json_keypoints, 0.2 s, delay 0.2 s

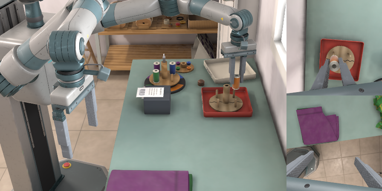R 515 -507 365, 0 0 -100, 0 -100 0, 128. L 782 268 144, 0 0 -100, -86 -51 0, 27. Base. Camera 1014 -1248 1031, -33 78 -53, 93 36 -5
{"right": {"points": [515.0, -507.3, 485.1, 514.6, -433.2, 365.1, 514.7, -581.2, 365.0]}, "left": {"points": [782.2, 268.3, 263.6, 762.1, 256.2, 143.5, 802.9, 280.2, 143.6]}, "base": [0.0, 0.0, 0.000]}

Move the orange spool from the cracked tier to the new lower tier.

{"right": {"points": [514.9, -506.5, 485.4, 514.5, -432.6, 365.4, 514.6, -580.6, 365.4]}, "left": {"points": [697.4, 293.4, 300.1, 681.2, 283.8, 180.1, 713.4, 302.8, 180.1]}, "base": [0.0, -0.1, 0.000]}
